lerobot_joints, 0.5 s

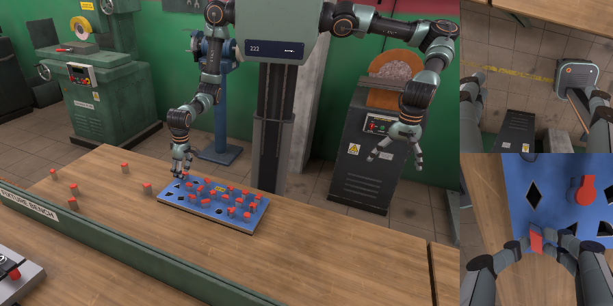R joints 5 5 93 5 -97 10, 454 -269 48, 2 -1 -100, 99 -16 2, 15, tips 0 -17 145, 12 16 146, -12 16 146. L joints -23 84 112 -105 71 -67, 369 466 190, 0 0 -100, 0 -100 0, 126, tips 0 75 145, 12 -74 147, -12 -74 147. Torso joints 909. Base. Camera 1302 161 730, -82 -23 -53, -28 96 0
{"right_j1.pos": 5.5, "right_j2.pos": 5.4, "right_j3.pos": 93.4, "right_j4.pos": 5.0, "right_j5.pos": -97.4, "right_j6.pos": 9.7, "right_grip.pos": 12, "right_thumb_x.pos": 0.0, "right_thumb_y.pos": -16.6, "right_thumb_z.pos": 145.0, "right_index_x.pos": 11.5, "right_index_y.pos": 15.9, "right_index_z.pos": 146.0, "right_middle_x.pos": -11.5, "right_middle_y.pos": 15.8, "right_middle_z.pos": 146.3, "left_j1.pos": -22.9, "left_j2.pos": 83.7, "left_j3.pos": 112.2, "left_j4.pos": -104.7, "left_j5.pos": 71.3, "left_j6.pos": -66.6, "left_grip.pos": 100, "left_thumb_x.pos": 0.0, "left_thumb_y.pos": 75.1, "left_thumb_z.pos": 145.4, "left_index_x.pos": 11.5, "left_index_y.pos": -74.1, "left_index_z.pos": 146.5, "left_middle_x.pos": -11.5, "left_middle_y.pos": -74.1, "left_middle_z.pos": 146.5, "t1.pos": 908.9, "forward.pos": 0.0, "left.pos": 0.0, "turn_left.pos": 0.0}

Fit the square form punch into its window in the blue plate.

{"right_j1.pos": 6.5, "right_j2.pos": 12.8, "right_j3.pos": 98.0, "right_j4.pos": 12.9, "right_j5.pos": -103.1, "right_j6.pos": 17.0, "right_grip.pos": 21, "right_thumb_x.pos": 0.0, "right_thumb_y.pos": -22.1, "right_thumb_z.pos": 145.0, "right_index_x.pos": 11.5, "right_index_y.pos": 21.9, "right_index_z.pos": 146.0, "right_middle_x.pos": -11.5, "right_middle_y.pos": 21.3, "right_middle_z.pos": 146.2, "left_j1.pos": -22.6, "left_j2.pos": 83.3, "left_j3.pos": 112.4, "left_j4.pos": -105.0, "left_j5.pos": 71.7, "left_j6.pos": -66.5, "left_grip.pos": 100, "left_thumb_x.pos": 0.0, "left_thumb_y.pos": 75.2, "left_thumb_z.pos": 145.4, "left_index_x.pos": 11.5, "left_index_y.pos": -74.1, "left_index_z.pos": 146.5, "left_middle_x.pos": -11.5, "left_middle_y.pos": -74.1, "left_middle_z.pos": 146.5, "t1.pos": 908.9, "forward.pos": 0.0, "left.pos": -0.1, "turn_left.pos": 0.0}
